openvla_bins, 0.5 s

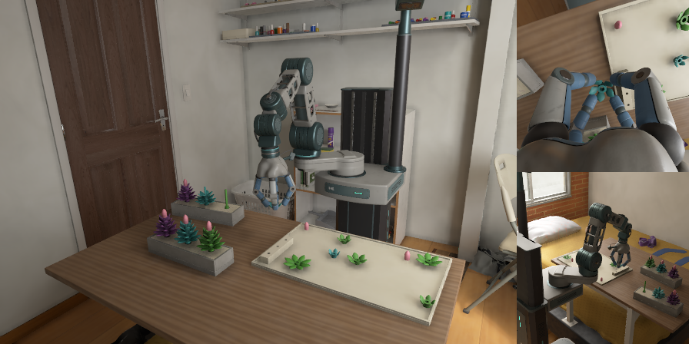R 57 100 1231, 11 95 29, -7 29 -95, 42, tips 0 -29 157, 30 0 158, 0 31 157, -28 0 157. Base. Camera 601, -4 -95 -30

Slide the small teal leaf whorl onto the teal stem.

52 103 182 128 108 123 43 128 128 128 128 128 128 128 128 128 128 128 128 128 128 128
